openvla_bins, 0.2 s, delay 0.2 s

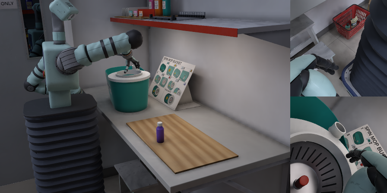R -83 -152 1866, 5 96 29, 50 -27 82, 81, tips 13 -31 89, 18 110 89, 3 111 91. L -440 160 2032, -35 90 -26, -89 -41 -20, 81, tips 13 10 103, 18 -89 104, 3 -90 105. Base. Camera 1501, -5 -95 -29

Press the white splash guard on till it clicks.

129 129 128 128 128 128 255 128 128 128 128 128 128 128 128 128 128 128 128 128 128 128 255 128 128 128 128 128 128 128 128 128 128 128 128
